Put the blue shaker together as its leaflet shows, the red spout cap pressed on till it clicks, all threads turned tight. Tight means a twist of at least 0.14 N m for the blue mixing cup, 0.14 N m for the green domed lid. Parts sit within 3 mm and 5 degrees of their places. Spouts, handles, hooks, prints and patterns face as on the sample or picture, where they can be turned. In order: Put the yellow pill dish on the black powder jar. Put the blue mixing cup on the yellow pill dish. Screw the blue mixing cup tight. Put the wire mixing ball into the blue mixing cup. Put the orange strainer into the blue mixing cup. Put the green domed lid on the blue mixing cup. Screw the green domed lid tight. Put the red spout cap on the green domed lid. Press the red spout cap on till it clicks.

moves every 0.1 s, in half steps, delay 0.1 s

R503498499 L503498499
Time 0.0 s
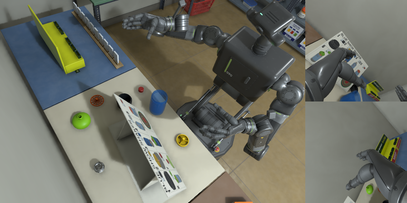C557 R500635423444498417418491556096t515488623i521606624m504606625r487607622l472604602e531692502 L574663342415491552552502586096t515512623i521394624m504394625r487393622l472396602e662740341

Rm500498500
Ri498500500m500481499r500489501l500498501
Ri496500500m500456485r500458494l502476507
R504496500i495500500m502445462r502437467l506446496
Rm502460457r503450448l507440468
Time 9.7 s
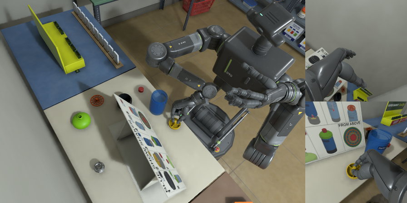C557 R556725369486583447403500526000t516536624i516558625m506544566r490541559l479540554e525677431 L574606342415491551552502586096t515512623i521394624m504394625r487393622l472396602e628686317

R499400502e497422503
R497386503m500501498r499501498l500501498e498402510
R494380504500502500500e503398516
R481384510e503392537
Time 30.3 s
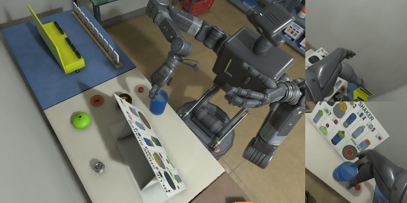C557 R532693390500600500432500427096t515490623i524604625m506604626r490541565l478539559e523648484 L574606343415491551552502586096t515512623i521394624m504394625r487393622l472396602e627686317

hold
R503522499500498500500
R503546499
R502560501
R502554501t500503501i500497501m500498500e494520498
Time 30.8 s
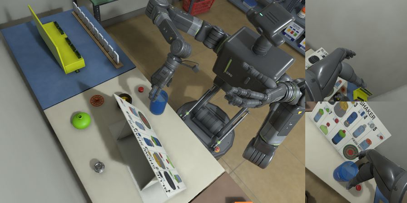C557 R532697390500600500433500426096t515490623i524604625m506604626r490541565l478539559e523650483 L574606343415491551552502586096t515512623i521394624m504394625r487393622l472396602e627686317

R504542501t500505502i500496501m500499500e496512499
R504530500t500510503i500494502m500497500r500500498l501500499
Rt500501500i500499500m500500499r500500501l501500500
R503504499t500497499i500501500m500499500
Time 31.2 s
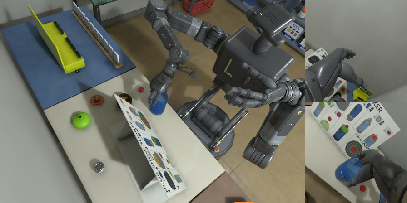C557 R532706390500600500433500426091t515495625i523600626m506602626r490541565l479539559e522653483 L574606343415491551552502586096t515512623i521394624m504394625r487393622l472396602e627686317

R502500501l500500501
Rt500500499i500499499m500497500
R502498501t500505500i500496500m500495500
hold
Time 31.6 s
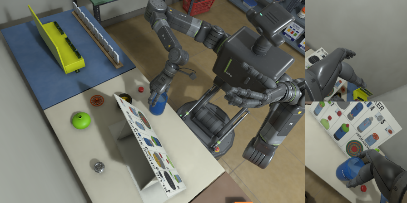C557 R532707390500600500433500426092t515493624i524600626m506601625r490541566l479539560e522653483 L574606342415491551552502586096t515512623i521394624m504394625r487393622l472396602e627686317

Rt500505500i500496500m500495500
Rt500505500i500496500m500495500
Rt500505500i500496500m500495500
Rt500502500i500496500m500495500
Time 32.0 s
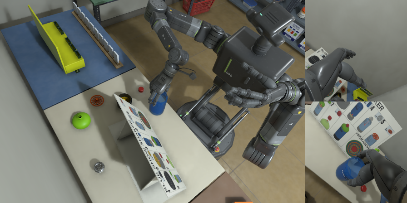C557 R532707390500600500433500426079t515500624i523595626m506594625r490541566l479539560e522653483 L574606342415491551552502586096t515512623i521394624m504394625r487393622l472396602e627686317

Rt500507500i500498500m500497500r500500499
Rt500521500i500492501m500491500r500500497l500500498
Rt501535498i499486501m500486499l501500497
Rt502537496i499483501m500483498r500500497
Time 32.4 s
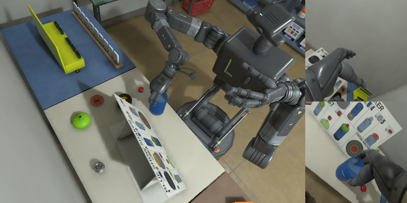C557 R532707390500600500433500426075t515503625i524593626m506593625r490541564l479539558e522653483 L574606343415491551552502586096t515512623i521394624m504394625r487393622l472396602e627686317

Rt502536495i499481500m500480497r500500497l501501497
hold
Rr500500497l500500498
Rl500500498
Ri498482500r499500497l500500498
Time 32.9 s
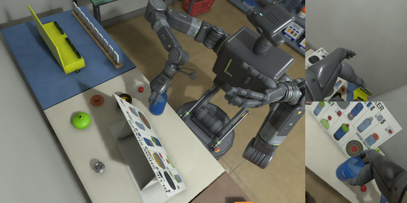C557 R532707390500600500433500426074t515504625i524592626m506593625r491541560l479540555e522653483 L574606342415491551552502586096t515512623i521394624m504394625r487393622l472396602e627686317

R502482501500496500500
R500452500500490500500r500501498l500501498
R489422502499474502500
R468402505500456500500
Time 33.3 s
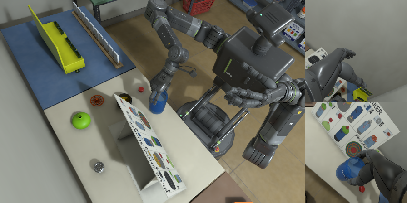C557 R532702390500600500436500423074t515504625i524593626m506593625r490541558l479540552e522653484 L574606342415491551552502586096t515512623i521394624m504394625r487393622l472396602e627686317

R439410509500440500500r499501499l500501499
R412430512500430500500
R394460514500424500500e504516519
R385480514500424500500r500501499
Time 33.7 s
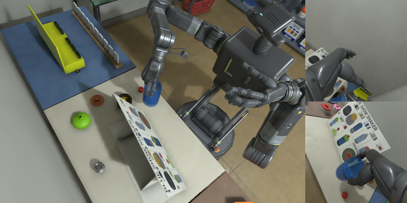C557 R520687392500600501469501405074t515504625i524593626m506593625r490542557l478541551e524653491 L574606343415491552552502586096t515512623i521394624m504394625r487393622l472396602e627686317

R383494516499426502500
R384502514497430501500
R397514512497442501500
R424528510499458502500
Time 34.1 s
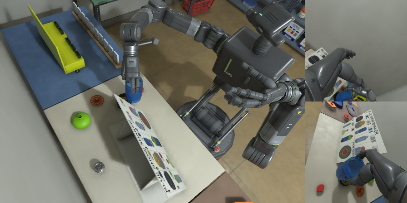C557 R498687394501600500515500401074t515504625i524593626m506592625r490543556l478542551e522656488 L574606343415491551552502586096t515512623i521394624m504394625r487393622l472396602e627686317

R455528506499476502500
R481516504
hold
R504498501501500503500
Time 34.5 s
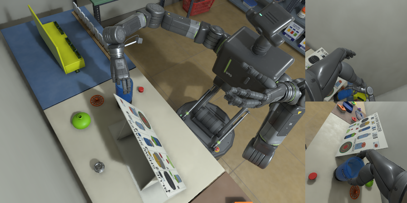C557 R489691395501600499529499404074t515504625i524593626m506592625r490543556l478542551e520659481 L574606343415491551552502586096t515512623i521394624m504394625r487393622l472396602e627686317

hold
hold
R507500488511500504500
R511506476521500508500
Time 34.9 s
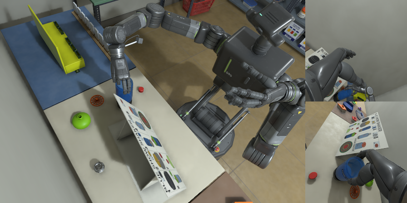C557 R489692396500600500529500404074t515504625i524593626m506592625r490543556l478542551e520658481 L574606343415491551552502586096t515512623i521394624m504394625r487393622l472396602e627686317

R513508471522500508500
R508510478517500506500e497486463
R506510489e499490480 Le506500496
R503508499t503536496i498482500m500481498
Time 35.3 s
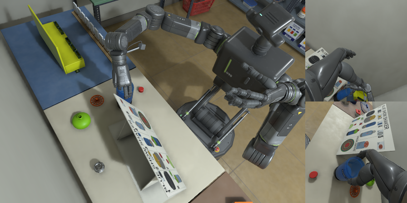C557 R490694392496599513529514405074t515504625i524593626m506593625r490543556l478542551e520656474 L574606342415491551552501586096t515512623i521394624m504394625r487393622l472396602e627686317

R502504507498500499500
R499502513496500499500
R497502518491500496500
R497502520484500496500
